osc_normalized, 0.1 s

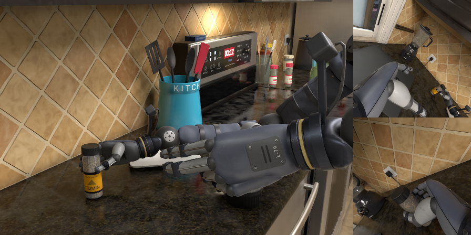R 757 -325 995, 68 70 -24, 72 -70 0, 36, tips 16 20 124, 21 70 126, 4 71 125, -13 71 121, -28 89 109. L 589 96 1194, 17 -92 -36, -96 -23 13, 96, tips 15 12 123, 24 -105 124, 6 -106 125, -10 -40 67, -22 -39 60. Camera 740 573 1395, -21 -93 -30, -98 22 0

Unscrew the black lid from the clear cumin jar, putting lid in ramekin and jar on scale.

[0.000, 0.000, 0.026, 0.000, 0.000, 0.000, 0.57, 0.000, 0.000, 0.000, 0.001, -0.007, -0.004, 0.002, -0.007, -0.004, 0.005, -0.006, 0.001, 0.000, 0.000, 0.000, -0.010, -0.024, -0.001, 0.016, -0.025, -0.028, -0.92, 0.000, -0.036, 0.003, 0.000, 0.044, 0.003, 0.000, 0.038, 0.000, 0.000, 0.000, 0.000, 0.000, 0.000, 0.000]
